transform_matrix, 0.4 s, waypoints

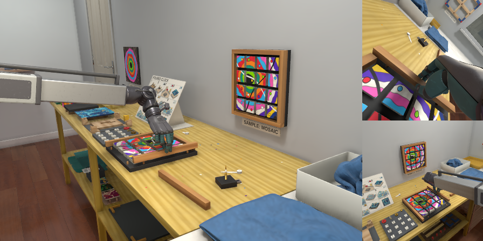R 815 117 860, 1 -4 -100, 34 -94 4, 12, tips 16 34 122, 23 61 123, 7 60 123, -8 29 72, -16 30 63. Base. Camera 620 -1025 1289, 21 94 -26, 97 -23 -4
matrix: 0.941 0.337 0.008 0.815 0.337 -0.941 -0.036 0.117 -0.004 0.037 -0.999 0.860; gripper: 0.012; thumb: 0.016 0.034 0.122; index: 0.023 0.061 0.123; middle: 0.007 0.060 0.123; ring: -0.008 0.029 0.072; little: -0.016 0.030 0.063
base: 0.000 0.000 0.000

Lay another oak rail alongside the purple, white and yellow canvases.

matrix: 0.941 0.337 0.008 0.813 0.337 -0.941 -0.036 0.120 -0.005 0.037 -0.999 0.856; gripper: 0.000; thumb: 0.018 0.056 0.112; index: 0.022 0.051 0.120; middle: 0.006 0.047 0.117; ring: -0.008 0.029 0.070; little: -0.015 0.030 0.064
